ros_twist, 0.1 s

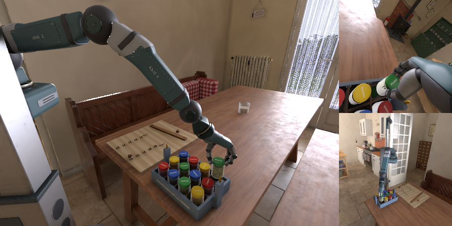R -14 -694 884, 0 0 -100, -13 -99 0, 40, tips 14 19 124, 24 73 126, 6 74 125. Base. Camera -525 -482 1303, 92 -6 -39, -7 -100 -2

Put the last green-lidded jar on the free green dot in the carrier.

twist: {linear: {x: 0.005, y: 0.000, z: -0.131}, angular: {x: 0.00, y: 0.00, z: 0.00}}
gripper: {position: 0.025}
thumb: {thumb_x: 0.000, thumb_y: 0.000, thumb_z: 0.000}
index: {index_x: 0.000, index_y: 0.000, index_z: 0.000}
middle: {middle_x: 0.000, middle_y: 0.000, middle_z: 0.000}
cmd_vel: {linear: {x: 0.000, y: 0.000}, angular: {z: 0.00}}
